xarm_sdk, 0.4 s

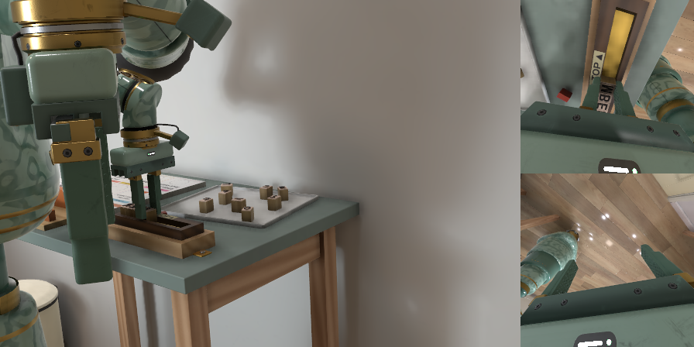R 246 -652 246, 0 0 -100, 0 -100 0, 110. L 291 79 60, 0 -1 -100, -79 -61 0, 24. Base. Camera 277 -1081 373, 19 96 -22, 98 -20 -6
right.set_servo_cartesian([246.4, -651.7, 245.6, 179.9, 0.0, 0.0])
right.set_gripper_position(850)
left.set_servo_cartesian([290.6, 78.6, 59.9, 179.8, -0.5, -52.4])
left.set_gripper_position(185)
base.move(0.0, 0.0, 0.0)

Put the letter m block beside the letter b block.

right.set_servo_cartesian([246.6, -651.8, 245.4, 179.9, 0.0, 0.0])
left.set_servo_cartesian([290.2, 79.3, 59.5, 179.7, -0.5, -52.4])
left.set_gripper_position(270)
base.move(-0.1, 0.1, 0.0)
